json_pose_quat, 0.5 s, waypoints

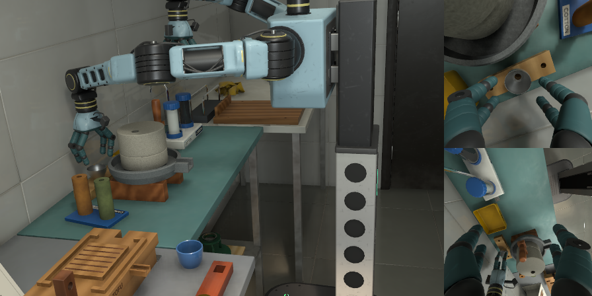R 428 -35 1107, 3 8 -100, -95 31 0, 110, tips 19 -63 131, 19 63 131, -19 63 131, -19 -63 131. L 612 221 899, 0 0 -100, 41 91 0, 64, tips 19 40 131, 19 -40 131, -19 -40 131, -19 40 131. Base. Camera -179 1368 1367, 31 -89 -33, -95 -31 -7
{"right": {"position": [0.428, -0.035, 1.107], "rotation": [0.034, -0.586, 0.809, 0.022], "gripper": 0.110, "thumb": [0.019, -0.063, 0.131], "index": [0.019, 0.063, 0.131], "middle": [-0.019, 0.063, 0.131], "ring": [-0.019, -0.063, 0.131]}, "left": {"position": [0.612, 0.221, 0.899], "rotation": [0.002, -0.208, -0.978, -0.001], "gripper": 0.064, "thumb": [0.019, 0.040, 0.131], "index": [0.019, -0.040, 0.131], "middle": [-0.019, -0.040, 0.131], "ring": [-0.019, 0.040, 0.131]}, "base": [0.000, 0.000, 0.000]}

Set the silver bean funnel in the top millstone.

{"right": {"position": [0.429, -0.035, 1.107], "gripper": 0.109}, "left": {"position": [0.612, 0.221, 0.862], "rotation": [0.002, -0.212, -0.977, -0.001], "gripper": 0.061, "thumb": [0.019, 0.038, 0.131], "index": [0.019, -0.039, 0.131], "middle": [-0.019, -0.038, 0.131], "ring": [-0.019, 0.039, 0.131]}}
